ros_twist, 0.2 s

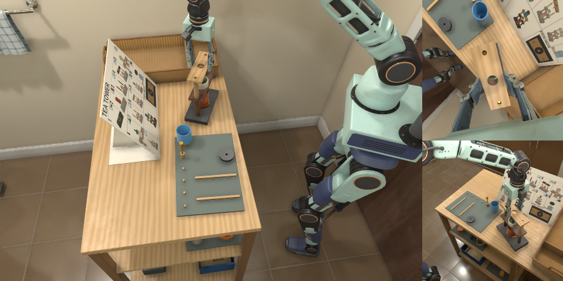R 640 -28 234, 0 -1 -100, 100 6 0, 57. Base. Camera 308 851 969, 19 -58 -79, -95 -31 0

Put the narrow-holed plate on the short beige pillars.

twist: {linear: {x: 0.001, y: 0.000, z: -0.022}, angular: {x: 0.00, y: 0.00, z: 0.00}}
gripper: {position: 0.051}
cmd_vel: {linear: {x: 0.000, y: 0.000}, angular: {z: 0.00}}
